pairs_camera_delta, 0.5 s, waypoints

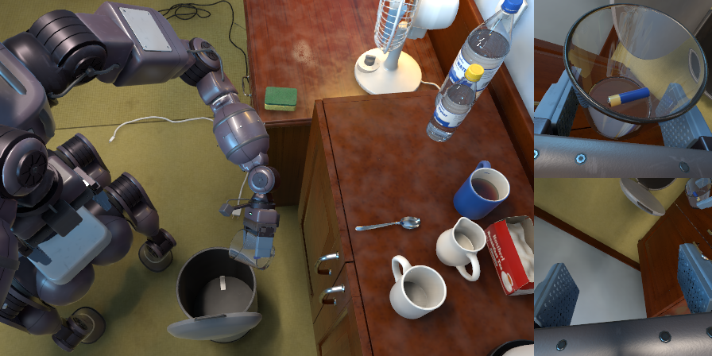R -275 64 594, 0 48 88, 64 -68 37, 94. L -26 177 1078, -12 99 3, -39 -8 92, 75. Camera 1656, 0 -48 -88

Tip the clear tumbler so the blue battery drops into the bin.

R: position x=+0 y=+0 z=+0 | L: position x=-37 y=+78 z=+80 rotation rx=-5.5 ry=+19.4 rz=-1.0 grip=-10
